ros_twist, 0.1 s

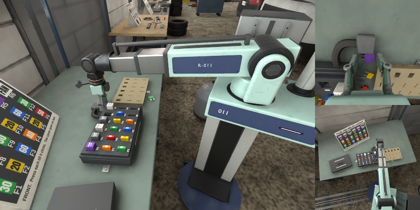R 186 -623 28, 0 0 -100, -89 -46 0, 49. Base. Camera 646 -88 537, -71 -35 -62, -44 90 0

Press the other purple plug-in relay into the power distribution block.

twist: {linear: {x: 0.000, y: 0.000, z: -0.014}, angular: {x: 0.00, y: 0.00, z: 0.00}}
gripper: {position: 0.049}
cmd_vel: {linear: {x: 0.000, y: 0.000}, angular: {z: 0.00}}
